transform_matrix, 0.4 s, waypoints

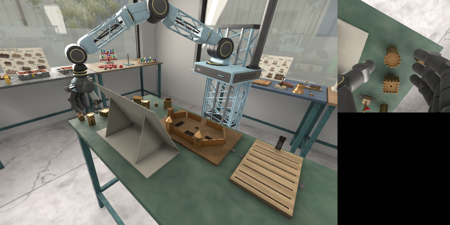R 935 -61 104, 1 -2 -100, 65 -76 2, 76, tips 0 -50 176, 30 48 178, 0 49 178, -30 48 178. Base. Camera 948 794 483, -46 -75 -47, -86 51 3
matrix: 0.762 0.647 0.011 0.935 0.648 -0.762 -0.022 -0.061 -0.006 0.024 -1.000 0.104; gripper: 0.076; thumb: 0.000 -0.050 0.176; index: 0.030 0.048 0.178; middle: 0.000 0.049 0.178; ring: -0.030 0.048 0.178
base: 0.000 0.000 0.000

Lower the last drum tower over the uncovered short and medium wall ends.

matrix: 0.762 0.647 0.017 0.935 0.648 -0.762 -0.022 -0.060 -0.001 0.028 -1.000 0.098; thumb: 0.000 -0.050 0.175; index: 0.030 0.047 0.178; middle: 0.000 0.047 0.178
base: 0.000 0.000 0.001
